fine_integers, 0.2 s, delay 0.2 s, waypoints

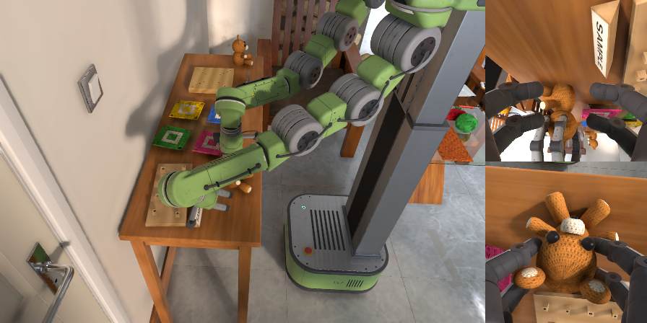R 489 202 874, 0 -11 -99, -11 99 -11, 50, tips 20 -32 145, 18 33 145, -18 34 145, -18 -34 145. L 537 346 871, -18 -58 -79, 96 -28 -2, 43, tips 18 30 131, 18 -29 130, -18 -30 130, -18 30 130. Base. Camera 430 984 1643, 2 -72 -70, -100 -5 2
48860,20216,87362,1681,-31271,1672,4965,2031,-3234,14530,1842,3330,14543,-1842,3392,14525,-1842,-3373,14544,53654,34593,87076,21258,16144,-7377,4322,1843,2990,13070,1842,-2932,13009,-1842,-3004,13036,-1842,2998,13024,0,0,0

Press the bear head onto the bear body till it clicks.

48882,20109,87187,1707,-31141,1642,8039,1912,-4894,14637,1842,5061,14650,-1842,4993,14631,-1842,-4963,14610,53652,34588,87084,21269,16148,-7346,4374,1843,2985,13071,1842,-2958,13018,-1842,-2961,13044,-1842,2951,13028,-28,4,0
